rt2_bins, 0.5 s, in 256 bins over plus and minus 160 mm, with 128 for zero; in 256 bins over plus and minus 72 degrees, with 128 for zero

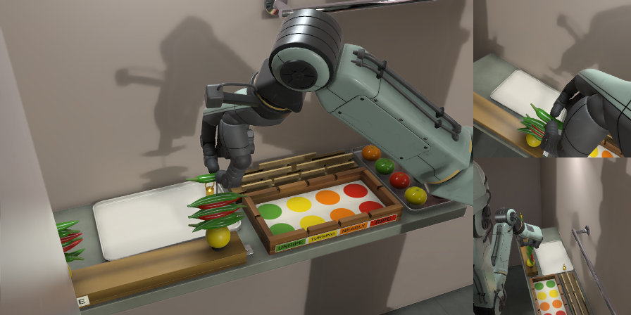R 487 156 861, 4 21 -98, 82 -56 -9, 1, tips 23 42 129, 24 70 130, 8 54 75, -13 52 67. Camera 167 623 1296, 43 -70 -57, -85 -53 1

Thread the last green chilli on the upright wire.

0 128 129 103 128 128 128 255 128 128 128 128 128 128 128 128 128 128 128 128
